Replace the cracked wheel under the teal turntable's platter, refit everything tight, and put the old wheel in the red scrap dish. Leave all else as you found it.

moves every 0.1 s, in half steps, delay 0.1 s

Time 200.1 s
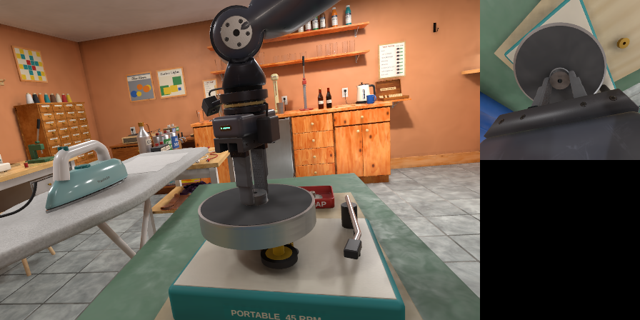C511 R500542355500600500552500585037e572439353

R504506500
R502506501
R502508501
R502506501
R503506499
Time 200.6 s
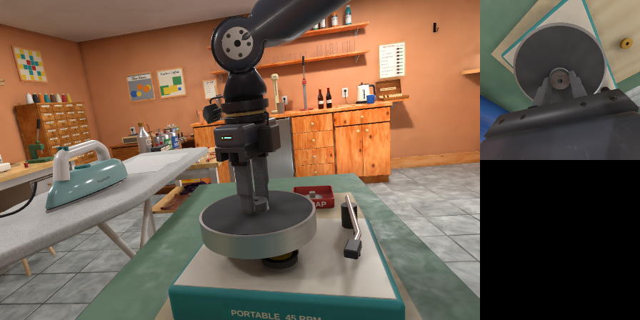C511 R500545355500600500552500585037e571440353

R503506499
R503508499
R502508501
R502506501
R502506501
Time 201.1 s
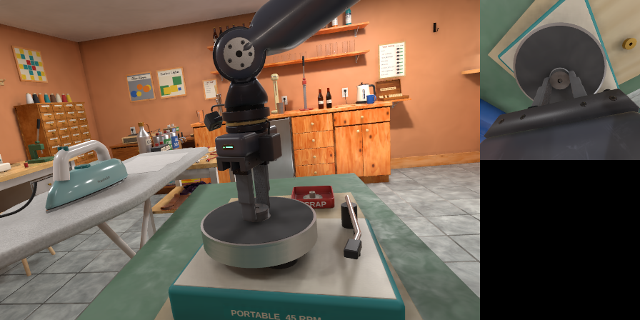C511 R500548355500600500552500585037e570442353

R503506499
R503506499
R502506501
R502506501
hold
